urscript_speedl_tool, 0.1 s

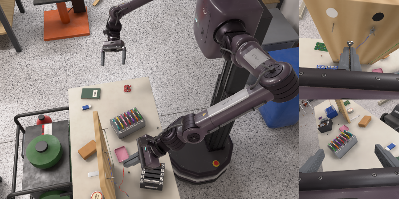R -204 1154 1097, -1 43 -90, -96 25 13, 110. L -85 976 437, -76 63 -14, -18 -1 98, 2. Base. Camera 1398, 0 80 59, 100 1 0

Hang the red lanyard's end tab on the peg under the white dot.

speedl(in_tool([0.000, 0.000, 0.000, 0.00, 0.00, 0.00]), a=5) # right
rq_move(0) # right
speedl(in_tool([0.001, -0.085, 0.065, 0.00, 0.00, 0.00]), a=5) # left
rq_move(255) # left
set_base([0.000, 0.000, 0.00])
